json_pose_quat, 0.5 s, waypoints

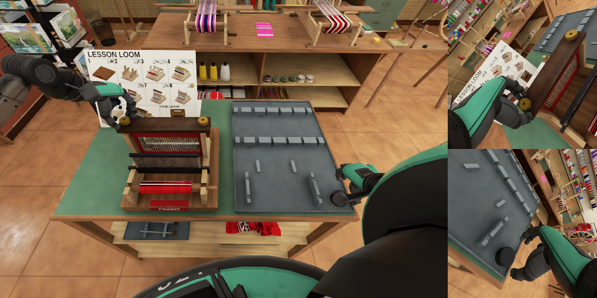R 210 -479 879, -8 -27 -96, 96 -27 0, 66, tips 15 6 125, 24 87 125, 7 87 125, -10 40 66, -21 39 60. L 557 92 1040, 0 1 -100, -71 71 1, 36, tips 15 -21 125, 24 -73 125, 6 -72 125, -10 -40 66, -22 -39 60. Base. Head -20 51. Camera 80 -27 1427, 58 -22 -79, -35 -94 1
{"right": {"position": [0.210, -0.479, 0.879], "rotation": [0.086, 0.788, 0.599, -0.114], "gripper": 0.066, "thumb": [0.015, 0.006, 0.125], "index": [0.024, 0.087, 0.125], "middle": [0.007, 0.087, 0.125], "ring": [-0.010, 0.040, 0.066], "little": [-0.021, 0.039, 0.060]}, "left": {"position": [0.557, 0.092, 1.040], "rotation": [0.002, -0.381, 0.924, 0.007], "gripper": 0.036, "thumb": [0.015, -0.021, 0.125], "index": [0.024, -0.073, 0.125], "middle": [0.006, -0.072, 0.125], "ring": [-0.010, -0.040, 0.066], "little": [-0.022, -0.039, 0.060]}, "base": [0.000, 0.000, 0.000], "head": [-0.354, 0.886]}

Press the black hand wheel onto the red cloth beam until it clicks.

{"right": {"position": [0.206, -0.482, 0.864], "rotation": [0.090, 0.787, 0.598, -0.119], "gripper": 0.065, "thumb": [0.015, 0.007, 0.124]}, "left": {"position": [0.557, 0.091, 1.040], "rotation": [0.000, -0.383, 0.924, 0.006], "thumb": [0.016, -0.021, 0.125], "ring": [-0.010, -0.040, 0.065], "little": [-0.021, -0.039, 0.060]}, "head": [-0.353, 0.885]}
